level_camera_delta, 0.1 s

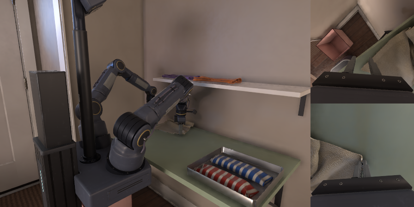R 164 470 1225, 0 100 4, -4 4 -100, 4. L -32 443 1403, 0 100 0, 100 0 -5, 39. Base. Camera 489, 0 22 98, 100 1 0

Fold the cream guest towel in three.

R500500500500500500497 L503501479500492499500 B500500500
